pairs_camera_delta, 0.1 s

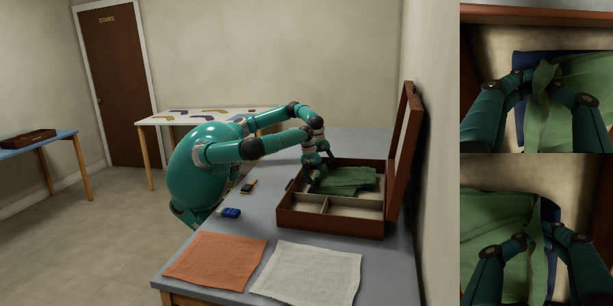R 391 133 1537, 26 94 24, -87 11 48, 3, tips 0 -10 145, 12 9 146, -12 10 146. L 480 71 1702, 25 94 24, 86 -10 -50, 2, tips 0 13 144, 12 -6 145, -12 -6 145. Base. Camera 1506, -10 -94 -31

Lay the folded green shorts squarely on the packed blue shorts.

R: position x=-3 y=+3 z=+3 rotation rx=+0.5 ry=-0.5 rz=+1.2 grip=-3 thumb thumb_x=+0 thumb_y=+32 thumb_z=-21 index index_x=+0 index_y=-26 index_z=-14 middle middle_x=+0 middle_y=-26 middle_z=-14 | L: position x=-1 y=+3 z=+2 rotation rx=+0.3 ry=-0.2 rz=+0.6 grip=-2 thumb thumb_x=+0 thumb_y=-28 thumb_z=-17 index index_x=+0 index_y=+20 index_z=-11 middle middle_x=+0 middle_y=+22 middle_z=-12 | base forward=+0 left=+0 turn_left=+0.0
